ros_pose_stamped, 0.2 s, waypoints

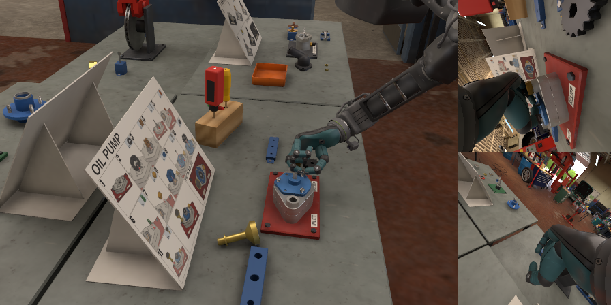R 441 -417 388, 1 -1 -100, 100 2 1, 13, tips 17 27 107, 17 67 108, 6 43 74, -10 41 66. L 369 476 74, 47 78 -40, -86 51 -1, 0, tips 18 -35 106, 19 -56 108, 6 -43 69, -10 -41 60. Base. Camera 713 1297 655, -17 -84 -52, -98 19 1
right_pose: {position: {x: 0.4411, y: -0.4172, z: 0.3880}, orientation: {x: 0.701, y: 0.713, z: 0.000, w: 0.004}}
right_gripper: {position: 0.0125}
right_thumb: {thumb_x: 0.0172, thumb_y: 0.0274, thumb_z: 0.1066}
right_index: {index_x: 0.0173, index_y: 0.0665, index_z: 0.1077}
right_middle: {middle_x: 0.0064, middle_y: 0.0433, middle_z: 0.0743}
right_ring: {ring_x: -0.0099, ring_y: 0.0405, ring_z: 0.0659}
left_pose: {position: {x: 0.3692, y: 0.4763, z: 0.0743}, orientation: {x: -0.415, y: 0.728, z: 0.267, w: 0.476}}
left_gripper: {position: 0.0000}
left_thumb: {thumb_x: 0.0177, thumb_y: -0.0347, thumb_z: 0.1064}
left_index: {index_x: 0.0186, index_y: -0.0557, index_z: 0.1081}
left_middle: {middle_x: 0.0062, middle_y: -0.0434, middle_z: 0.0686}
left_ring: {ring_x: -0.0100, ring_y: -0.0413, ring_z: 0.0604}
base: {forward: 0.0000, left: 0.0000, turn_left: 0.000}

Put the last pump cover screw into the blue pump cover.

right_pose: {position: {x: 0.4409, y: -0.4174, z: 0.3880}, orientation: {x: 0.701, y: 0.713, z: 0.000, w: 0.004}}
left_pose: {position: {x: 0.3684, y: 0.4759, z: 0.0732}, orientation: {x: -0.414, y: 0.729, z: 0.269, w: 0.475}}
left_gripper: {position: 0.0049}
left_thumb: {thumb_x: 0.0177, thumb_y: -0.0316, thumb_z: 0.1064}
left_index: {index_x: 0.0176, index_y: -0.0597, index_z: 0.1081}
left_middle: {middle_x: 0.0062, middle_y: -0.0435, middle_z: 0.0687}
